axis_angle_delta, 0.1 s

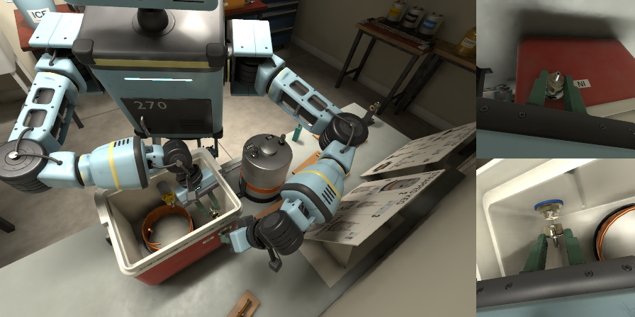R 368 131 905, 25 40 -88, 47 -85 -24, 28. L 451 183 899, -30 -50 -81, 48 -81 33, 25. Base. Camera 709 156 1542, -64 8 -76, 6 100 6

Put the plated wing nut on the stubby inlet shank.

right position: 0.7 0.5 -0.2; rotation: 0.04 -0.93 -0.36 0.9; gripper: 0.0
left position: 0.0 0.0 0.0; rotation: -0.61 -0.77 -0.18 0.1; gripper: 0.0
base: 0.0 0.0 0.0
